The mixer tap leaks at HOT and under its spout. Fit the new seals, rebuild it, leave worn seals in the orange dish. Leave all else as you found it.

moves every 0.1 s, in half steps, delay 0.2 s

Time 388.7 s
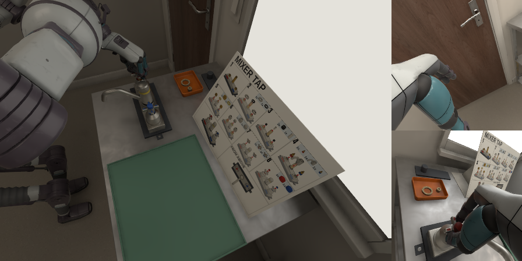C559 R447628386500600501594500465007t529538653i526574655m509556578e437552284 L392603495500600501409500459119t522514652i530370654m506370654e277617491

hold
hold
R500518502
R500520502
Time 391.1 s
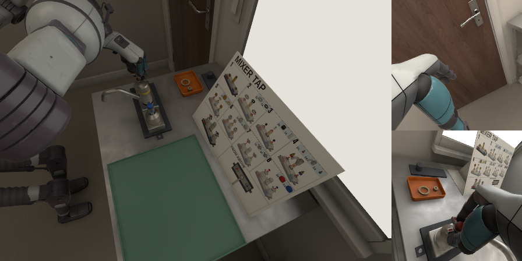C559 R447628387500600501590500456007t525538653i525575655m509556578e437552286 L392603496500600501409500459119t522514652i530370654m506370654e277617491

hold
hold
R500500498
hold
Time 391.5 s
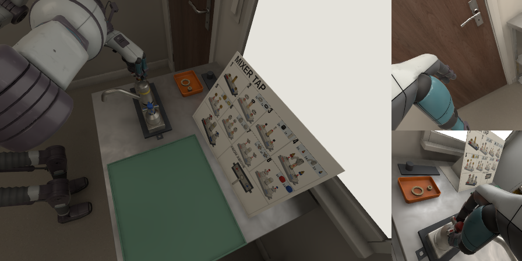C559 R447628387500600500585500447007t523538653i525575655m509556578e436552290 L392603496500600501409500459119t522514652i530370654m506370654e277617491

Rt502515496i501486495
Rt499500500i500499500
Rt500499500i500501500
R500498500
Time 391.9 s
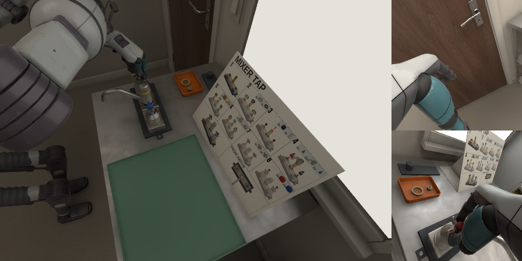C559 R447628387500600500585500447008t524538653i525575655m509556578e436552290 L392603496500600501409500458119t522514652i530370654m506370654e277617491

R500490500t500500499i500501500
R500480500
R500464502t500496500i500505500m500500501
R500450502t499495500i499508499m500499506e490474498
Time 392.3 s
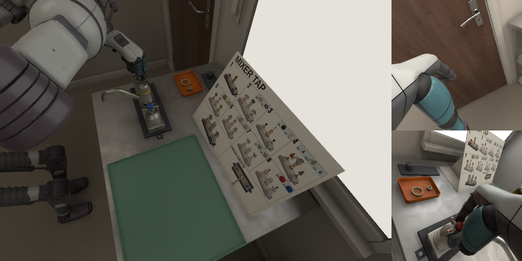C559 R447626387500600500585500447011t523535653i525577655m509556578e436552290 L392603496500600501409500459119t522514652i530370654m506370654e277617491

R501450504t498495500i498507499m500500507e488472502
R500462502t498499500i498503500m500500507
R500480502m500500507
Rm500499506
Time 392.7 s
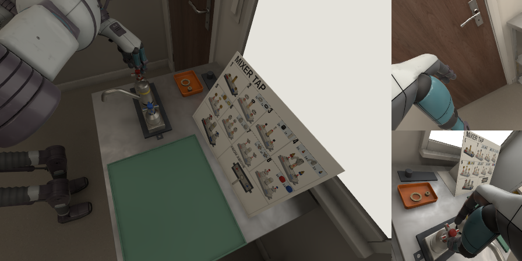C559 R447617387500600500585500447020t522530653i523585654m509555585e434546289 L392603496500600501409500458119t522514652i530370654m506370654e277617491

Rm500499505
R500500500m500500502
Rm500500502
Rt500501500i500498500
